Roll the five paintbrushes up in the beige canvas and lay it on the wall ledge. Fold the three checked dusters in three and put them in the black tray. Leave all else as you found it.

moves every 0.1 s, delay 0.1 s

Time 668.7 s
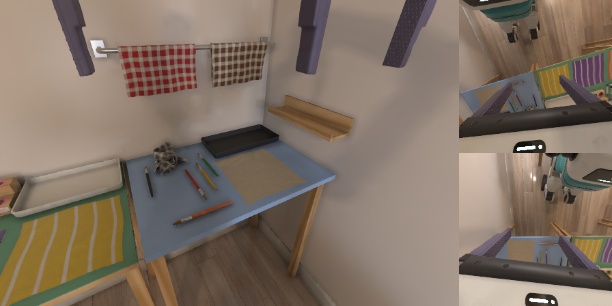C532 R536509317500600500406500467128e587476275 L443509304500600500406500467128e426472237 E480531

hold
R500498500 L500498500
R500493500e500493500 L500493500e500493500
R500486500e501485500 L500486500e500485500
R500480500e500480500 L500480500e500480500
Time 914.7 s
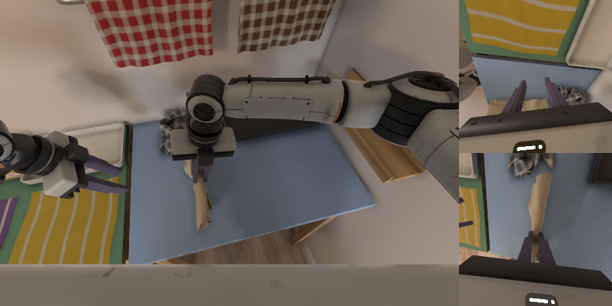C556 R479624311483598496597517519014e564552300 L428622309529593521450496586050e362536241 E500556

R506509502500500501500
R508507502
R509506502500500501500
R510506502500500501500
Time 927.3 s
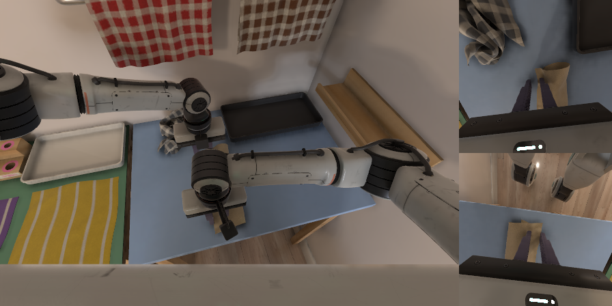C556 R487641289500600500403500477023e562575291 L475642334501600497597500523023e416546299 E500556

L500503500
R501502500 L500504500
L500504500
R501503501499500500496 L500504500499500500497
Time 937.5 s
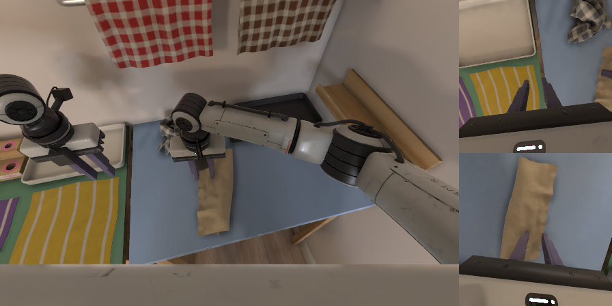C557 R480642319500600499401500489034e550571292 L415623310499600504597500522034e368535253 E500556

R500505500
R500503500e501499502
hold
hold
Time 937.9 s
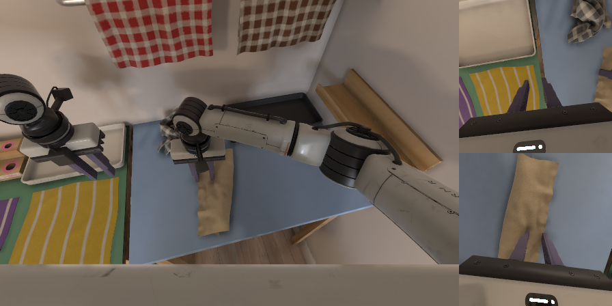C557 R480644319500600500401500489034e550571292 L415623310499600504597500522034e368535253 E500556

hold
hold
hold
hold
R500502500
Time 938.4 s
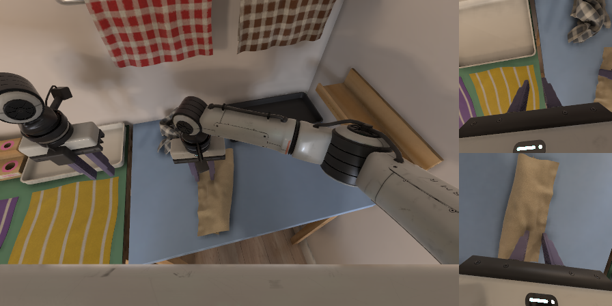C556 R480643322500600500400500491034e550569294 L415621314499600504598500521034e367533258 E500556

hold
R500502500
R500502500
R500502500
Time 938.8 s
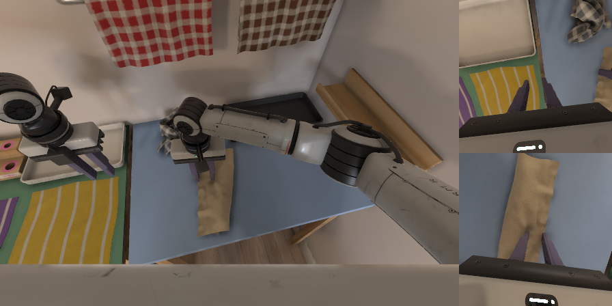C556 R481643322500600500400500491034e550570294 L415621314499600504598500521034e367533258 E500556

R500502500500500500497
hold
hold
R500503500
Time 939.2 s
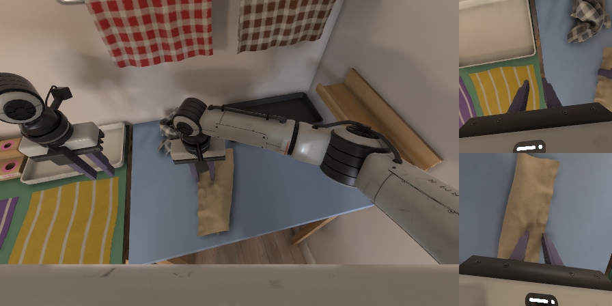C556 R475643321500600500401500489034e545569294 L410621312499600504597500522034e363533255 E500556

hold
R500502499
R500502499500500500497
hold
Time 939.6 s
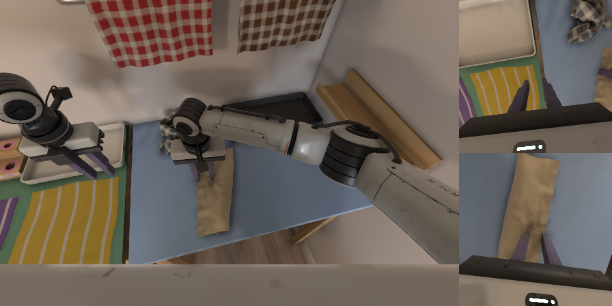C556 R475643321501600500401500489031e545569294 L410621312499600505597500522034e363533255 E500556

R499502500500500501496
hold
R500502500500500501496
hold
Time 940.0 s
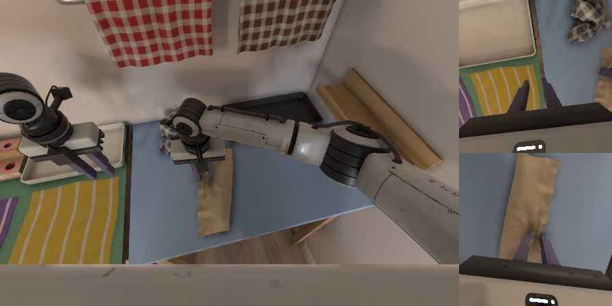C556 R475643321500600500401500489024e545569294 L410621312499600504597500522034e363533255 E500556

R499503500500500500497
hold
R499502499500500500497
hold
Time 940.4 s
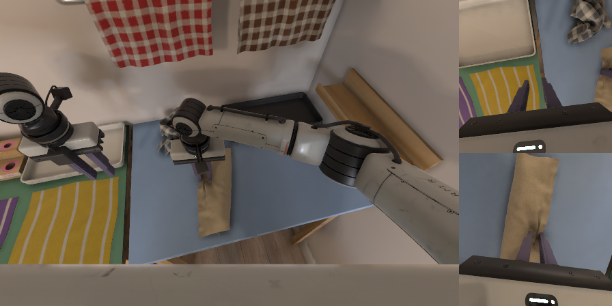C556 R475643321501600500401501489018e544569294 L410621312499600505597500522034e363533255 E500556

R500502500500500501497
R500503500
R500503500500500501494
R500503500500500500494
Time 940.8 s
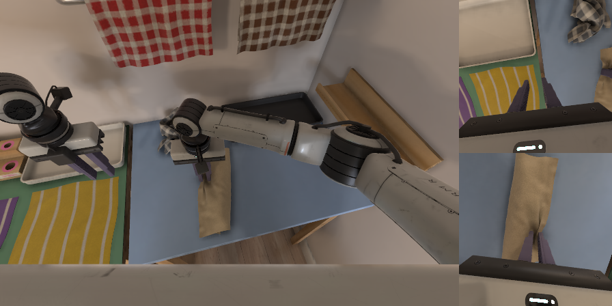C556 R475643321500600500401500489013e545569294 L410621312499600505597500522034e363533255 E500556

R499503500499500500495
hold
R500502499
hold
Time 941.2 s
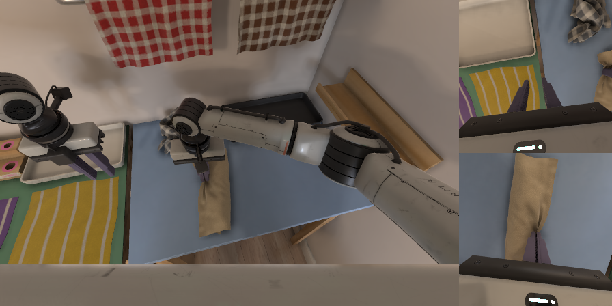C556 R475643321501600500401501489002e544569294 L410621312499600505597500522034e363533255 E500556

R500503500
hold
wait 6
R500500500
hold
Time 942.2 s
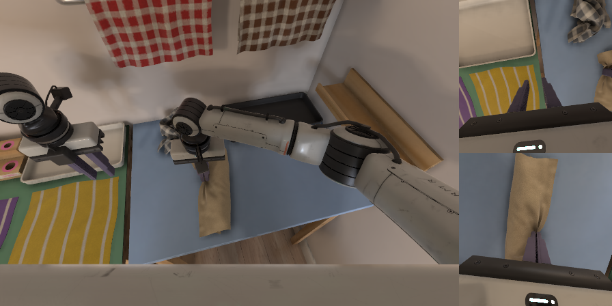C556 R475643321501600500401501489002e545569294 L410621312499600505597500522034e363533255 E500556

R500498500
R500495499
R501493499
R501492500
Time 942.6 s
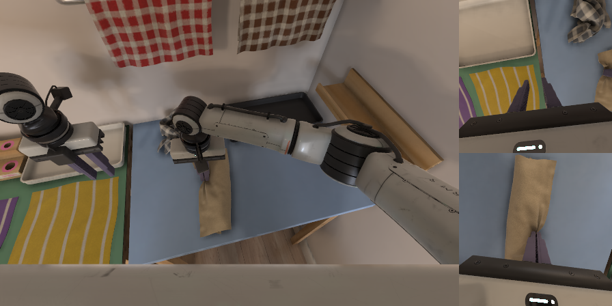C556 R481642322500600500400500491002e550569294 L415621314499600504598500521034e367533258 E500556

R501491501
R502490500
R503489500500500499500
R505489500501500498500
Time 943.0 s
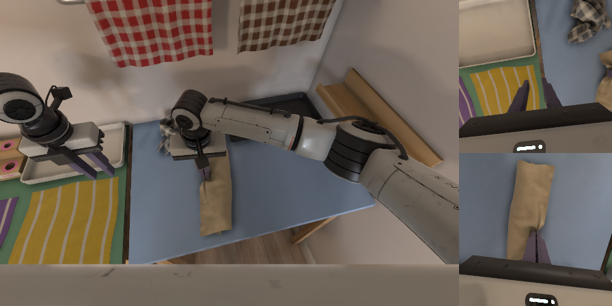C556 R481638322500600500400500491002e551568294 L415621314499600504598500521034e367533258 E500556

R506488500501500498500
R507488500500500498500
R506487500500500498500
R506488500500500498500
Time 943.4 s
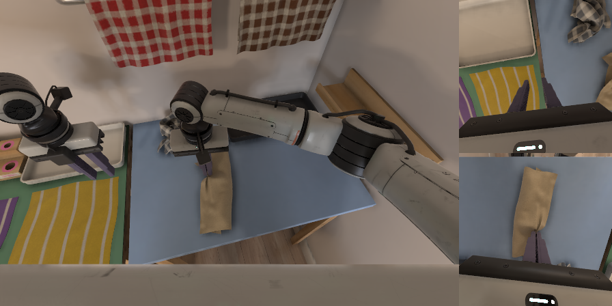C556 R484632322503600501400503491002e552566296 L415621314499600504598500521034e367533258 E500556

R507489500500500498500
R508489500500500497500
R510490501500500497500
R512492501500500497500
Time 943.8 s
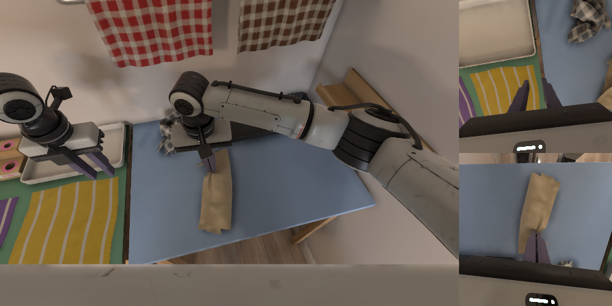C556 R487627322507600501401507491002e554564297 L415621314499600504598500521034e367533258 E500556

R513493501500500496500
R514494501500500496500
R514494501500501496500
R514494501500501497500
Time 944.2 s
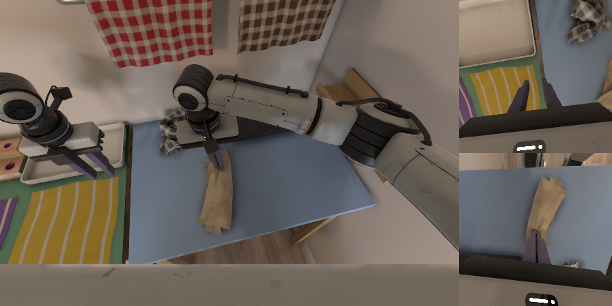C556 R493624322512599501401512491002e556562298 L415621314499600504598500521034e367533258 E500556

R515495501500500497500
R515497500500500496500e508494502
R514500500500500496500e508491503
R513501501501500497500e508493502
